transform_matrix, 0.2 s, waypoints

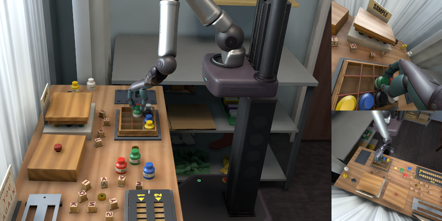R 429 84 875, 0 0 -100, 87 -49 0, 18, tips 15 30 124, 24 62 125, 6 63 125, -10 43 56, -22 42 51. Base. Camera 465 1538 1693, -9 -86 -50, -100 8 5
matrix: 0.494 0.870 -0.002 0.429 0.870 -0.494 0.001 0.084 0.000 -0.002 -1.000 0.875; gripper: 0.018; thumb: 0.015 0.030 0.124; index: 0.024 0.062 0.125; middle: 0.006 0.063 0.125; ring: -0.010 0.043 0.056; little: -0.022 0.042 0.051
base: 0.000 0.000 0.000

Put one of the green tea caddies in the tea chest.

matrix: 0.493 0.870 -0.001 0.429 0.870 -0.493 0.001 0.084 0.000 -0.001 -1.000 0.860; gripper: 0.003; thumb: 0.015 0.047 0.119; index: 0.022 0.055 0.123; middle: 0.006 0.054 0.121; ring: -0.011 0.043 0.056; little: -0.022 0.041 0.051
